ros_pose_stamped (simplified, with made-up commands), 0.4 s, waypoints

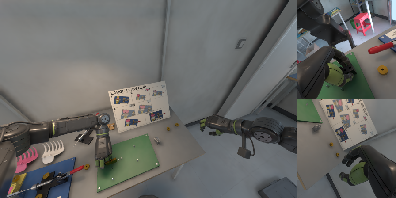R 390 -329 178, 28 -9 -96, 69 71 13, 23, tips 15 28 125, 24 66 125, 6 66 125, -10 40 66, -21 39 59. L 316 229 54, -24 12 -96, 94 29 -20, 17, tips 15 -29 124, 23 -62 125, 6 -61 125, -10 -43 56, -22 -42 51. Base. Head -3 39. Camera 108 -6 635, 78 -4 -63, -6 -100 0
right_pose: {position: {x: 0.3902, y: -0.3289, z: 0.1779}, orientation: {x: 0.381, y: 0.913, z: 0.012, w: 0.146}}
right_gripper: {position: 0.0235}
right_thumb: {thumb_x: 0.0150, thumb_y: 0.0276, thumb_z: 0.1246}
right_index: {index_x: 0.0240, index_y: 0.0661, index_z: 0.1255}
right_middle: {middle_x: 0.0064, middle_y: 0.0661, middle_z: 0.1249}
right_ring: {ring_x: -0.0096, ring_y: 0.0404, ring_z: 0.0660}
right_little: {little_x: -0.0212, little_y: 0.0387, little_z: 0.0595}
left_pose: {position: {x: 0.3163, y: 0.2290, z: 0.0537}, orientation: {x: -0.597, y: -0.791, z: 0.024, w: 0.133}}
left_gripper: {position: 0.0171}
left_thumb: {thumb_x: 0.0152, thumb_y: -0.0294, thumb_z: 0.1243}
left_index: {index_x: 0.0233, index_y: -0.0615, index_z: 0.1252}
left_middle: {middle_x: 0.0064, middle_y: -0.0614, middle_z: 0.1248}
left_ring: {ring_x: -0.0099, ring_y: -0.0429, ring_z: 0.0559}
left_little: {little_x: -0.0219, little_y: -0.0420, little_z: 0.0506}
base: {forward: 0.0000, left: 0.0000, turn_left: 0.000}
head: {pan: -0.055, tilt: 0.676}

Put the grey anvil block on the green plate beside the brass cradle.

right_pose: {position: {x: 0.3902, y: -0.3287, z: 0.1780}, orientation: {x: 0.381, y: 0.913, z: 0.012, w: 0.146}}
right_gripper: {position: 0.0234}
right_thumb: {thumb_x: 0.0150, thumb_y: 0.0277, thumb_z: 0.1246}
right_index: {index_x: 0.0240, index_y: 0.0668, index_z: 0.1255}
right_middle: {middle_x: 0.0064, middle_y: 0.0668, middle_z: 0.1249}
right_ring: {ring_x: -0.0096, ring_y: 0.0402, ring_z: 0.0653}
right_little: {little_x: -0.0210, little_y: 0.0386, little_z: 0.0594}
left_pose: {position: {x: 0.3161, y: 0.2287, z: 0.0419}, orientation: {x: -0.597, y: -0.791, z: 0.025, w: 0.133}}
left_gripper: {position: 0.0024}
left_thumb: {thumb_x: 0.0162, thumb_y: -0.0405, thumb_z: 0.1213}
left_index: {index_x: 0.0225, index_y: -0.0557, index_z: 0.1236}
left_middle: {middle_x: 0.0061, middle_y: -0.0566, middle_z: 0.1230}
left_ring: {ring_x: -0.0100, ring_y: -0.0431, ring_z: 0.0558}
left_little: {little_x: -0.0216, little_y: -0.0420, little_z: 0.0505}
base: {forward: 0.0002, left: 0.0001, turn_left: 0.000}
